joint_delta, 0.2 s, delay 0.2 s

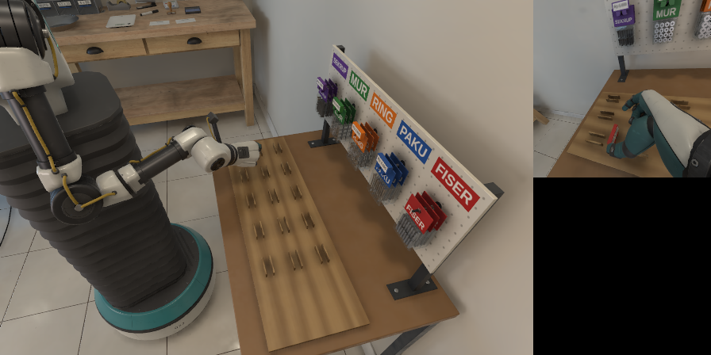R joints -12 18 111 35 -44 39, 437 -221 98, 27 66 -70, 92 -38 0, 48, tips 15 4 124, 15 90 125, 6 44 74, -10 40 66, -21 39 60. Torso joints 450. Base. Camera 97 -874 716, 38 59 -71, 83 -55 -1

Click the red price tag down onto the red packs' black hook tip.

R527433414497533419499t500500500i500500500m500500500r500500500l500500499 B500500500
